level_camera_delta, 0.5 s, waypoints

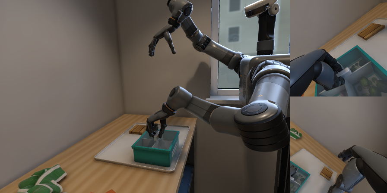R 89 -50 903, 0 100 0, -94 0 35, 96, tips 17 -13 122, 29 106 123, 6 107 125, -18 107 121. L 36 328 767, -2 100 6, 94 4 -33, 9, tips 16 -32 124, 24 -57 126, 6 -58 124, -13 -42 57. Base. Camera 427, -1 19 98, 100 6 0

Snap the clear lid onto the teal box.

R500500500 L500509500500500500491t503479493i499512496m500508497r500499499 B500500500
